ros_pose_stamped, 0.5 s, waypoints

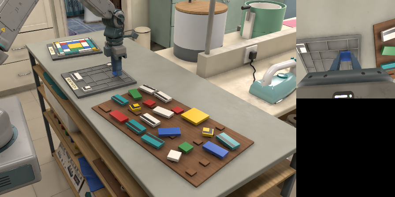R 564 297 50, 0 0 -100, 4 -100 0, 31. Base. Camera 158 -732 561, 41 76 -51, 88 -48 0
pose: {position: {x: 0.5644, y: 0.2974, z: 0.0503}, orientation: {x: 1.000, y: 0.020, z: 0.000, w: 0.001}}
gripper: {position: 0.0314}
base: {forward: 0.0000, left: 0.0000, turn_left: 0.000}

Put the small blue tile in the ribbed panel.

pose: {position: {x: 0.5620, y: 0.3055, z: 0.0443}, orientation: {x: 1.000, y: 0.019, z: 0.001, w: 0.000}}
gripper: {position: 0.0215}
base: {forward: -0.0002, left: 0.0000, turn_left: 0.000}
